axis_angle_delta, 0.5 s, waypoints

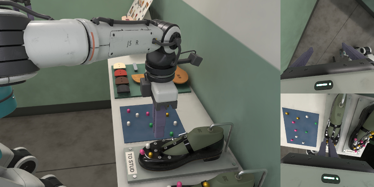R 294 -563 97, 2 0 -100, -65 -76 -2, 10. L 484 471 139, 0 0 -100, 0 -100 0, 128. Camera -99 -832 522, 64 54 -55, 64 -76 0

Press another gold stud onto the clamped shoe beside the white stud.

right position: -2.4 -1.4 0.0; gripper: 0.0
left position: 0.0 0.0 0.0; rotation: 0.69 -0.07 0.72 0.1
